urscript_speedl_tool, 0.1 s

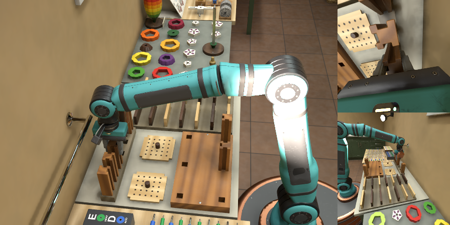R -238 1020 959, 0 100 0, -99 0 15, 36. Camera 1928, -3 66 75, 100 5 0

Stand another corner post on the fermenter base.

speedl(in_tool([-0.002, 0.006, -0.046, 0.00, 0.00, 0.00]), a=5)
rq_move(254)
